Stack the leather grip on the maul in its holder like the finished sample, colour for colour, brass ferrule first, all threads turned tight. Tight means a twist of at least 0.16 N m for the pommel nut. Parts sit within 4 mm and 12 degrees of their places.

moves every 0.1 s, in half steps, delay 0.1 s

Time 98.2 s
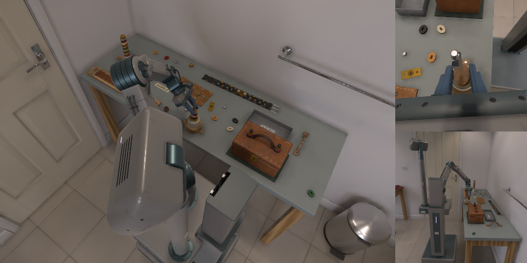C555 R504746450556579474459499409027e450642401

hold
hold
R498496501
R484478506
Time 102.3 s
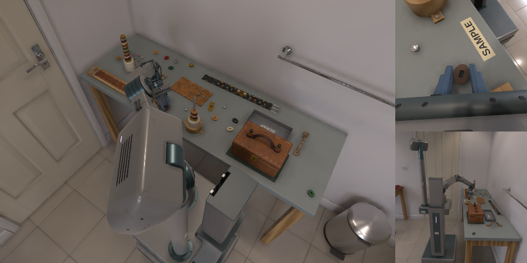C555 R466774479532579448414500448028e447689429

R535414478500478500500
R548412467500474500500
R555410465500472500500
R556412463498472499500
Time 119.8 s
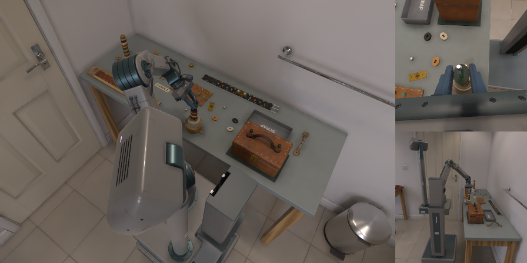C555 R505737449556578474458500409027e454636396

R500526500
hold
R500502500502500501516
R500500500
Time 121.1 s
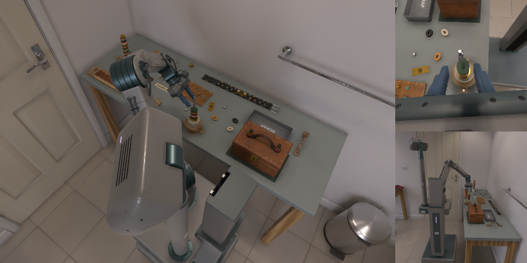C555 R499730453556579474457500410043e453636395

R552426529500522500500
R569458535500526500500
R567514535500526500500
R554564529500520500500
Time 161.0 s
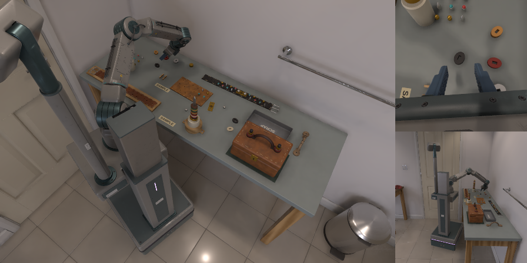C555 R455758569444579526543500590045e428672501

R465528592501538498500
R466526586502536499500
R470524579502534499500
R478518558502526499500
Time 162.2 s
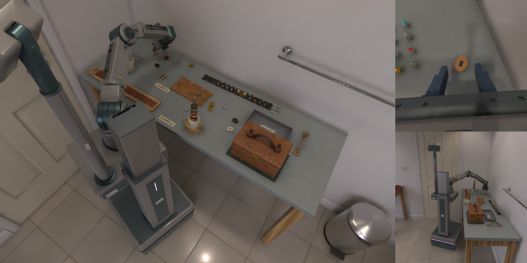C555 R443769598459579546575500566045e420683506

R479542525e495544509
R485534517e494538507
R491526510
R497512503
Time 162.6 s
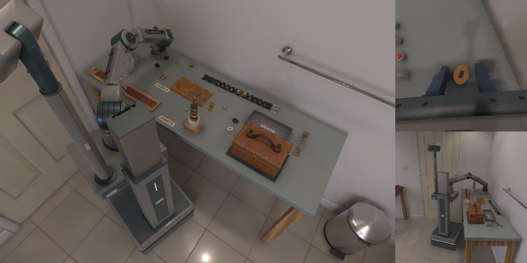C555 R439777602459579546575500566045e419692508

R498508501501500498477
R498508501501500498500
hold
hold
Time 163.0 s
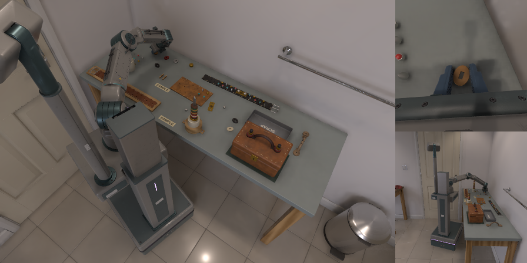C555 R438777602459579546575500566028e419693508

hold
R501508502501500498492
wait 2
R507482498500502500490
R511458489
R520438464500496500500
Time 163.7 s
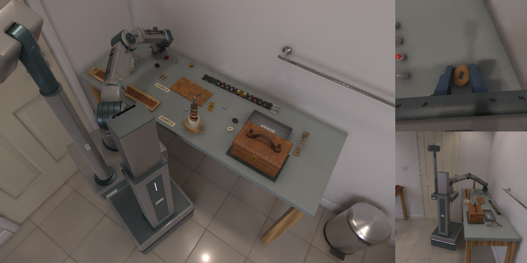C555 R439776602459579546575500566028e419692508

R526440435500492500500
R534450414500490500500
R537458400500488500500e499428475
R539462395498486499500e503436474
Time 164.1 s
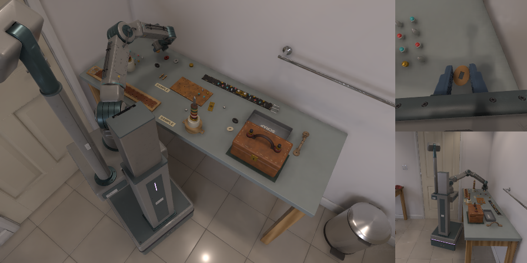C555 R444765591458579545572499569028e418677504

R537462394498486501500e509440473
R537462394498486501500e514442471
R539460395499486502500e517446469
R539462393498484499500
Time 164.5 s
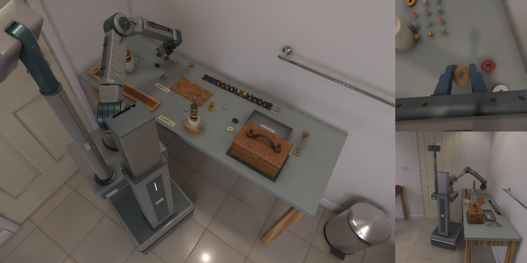C555 R451757570454579541566499575028e419664498

R539462393498486499500
R541462393498486501500
R541462393499486502500
R541462395499486502500e523462469
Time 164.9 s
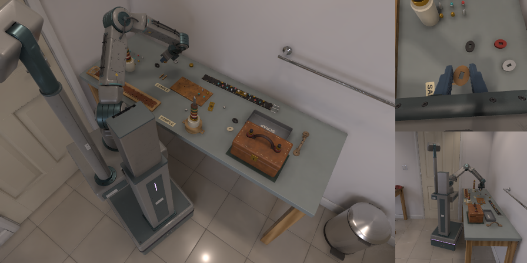C555 R459749548450579536558499581028e424654491

R539462395498486499500e520466470
R539462395498486499500e523466469
R541462393498486501500e528468466
R539462393499486502500e530470467
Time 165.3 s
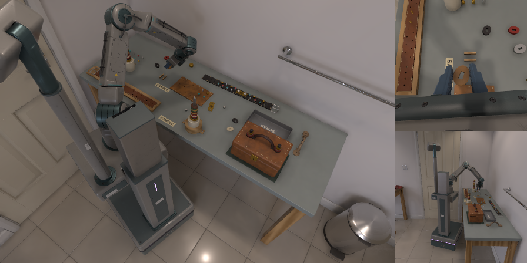C555 R467742527447579531550499587028e428646485

R539462393499486502500e530472467
R539460395500486500500
R541462395498486499500
R541462395498486499500
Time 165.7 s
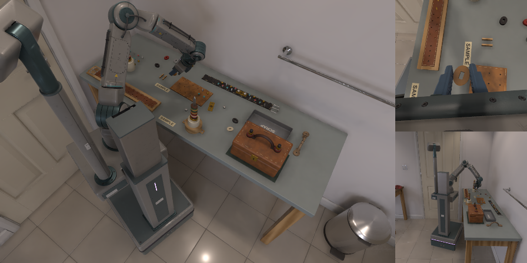C555 R475734505444579527542499591028e434640477

R539462395498486501500
R539462395499486502500
R539462395499486502500e531488471
R541462395498486499500e530492473
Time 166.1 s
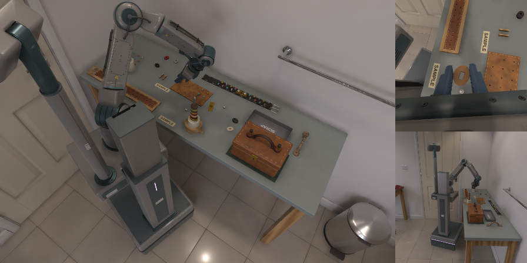C555 R483726483442579521533499594028e441635469

R540462397498486499500e531492471
R537464402500488500500e533492470
R532468411500488500500
R524478434
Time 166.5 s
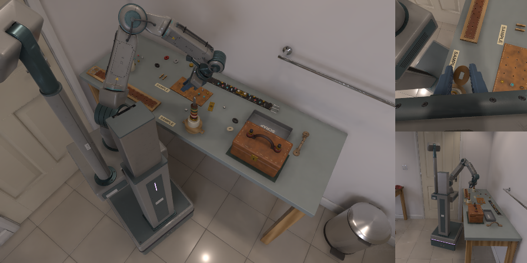C555 R491719462441579515524499597028e447633463

R515484459498494501500
R508492479
hold
hold
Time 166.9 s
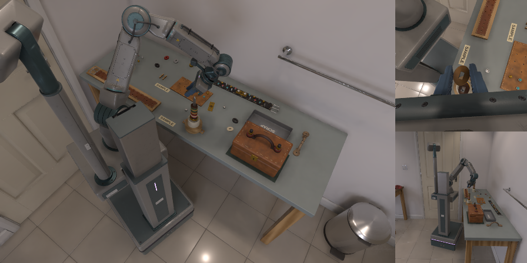C555 R495715452440579512520500598028e450633460

hold
R513504499500502500500
R526508497500504500500
R530508496500504500500
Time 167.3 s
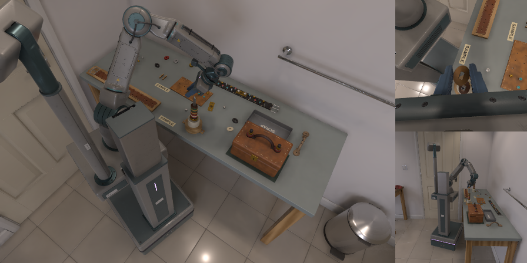C555 R496716452440579512520500598028e451633460

R524506496500504500500
R515504498
R508502500501502498500
R504506501
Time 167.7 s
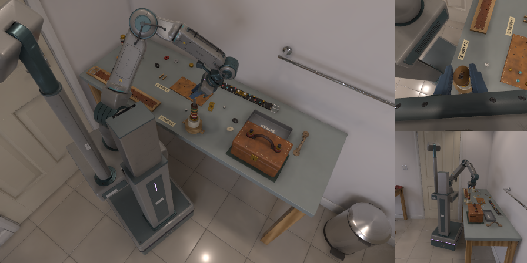C555 R501717451440579514523500597028e456636461

R500508500
R500512500
R500512500
hold
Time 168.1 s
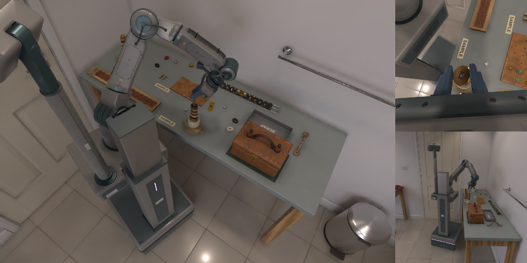C555 R501719451440579514523500597028e457637462

hold
hold
R500508500
R500518500
R500532500
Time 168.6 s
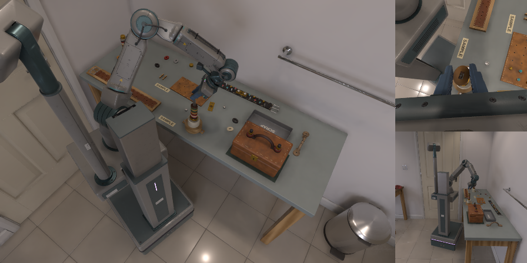C555 R501720451441579514523500597028e457637462

R501540498
R500548500
R500550500
R500540500e516524517
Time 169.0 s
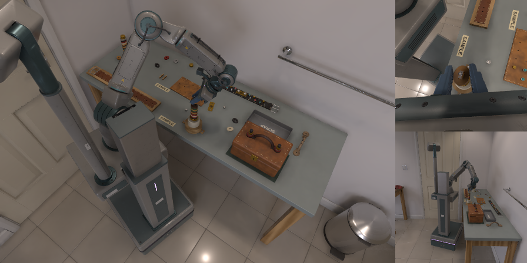C555 R501728451440579514523500597028e460640464

R500528500
R500512500
R500504500500500500516
hold
